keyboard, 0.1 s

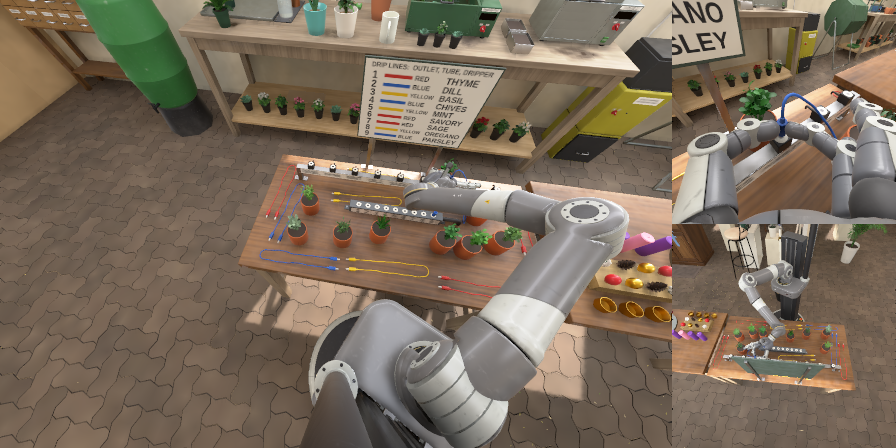R 476 715 615, 72 35 60, 65 -3 -76, 6, tips 0 -18 159, 30 95 177, 0 11 161, -30 98 175. Base. Head 35 61. Camera 857, 0 87 49, 100 0 0

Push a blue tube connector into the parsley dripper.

> f1 x6
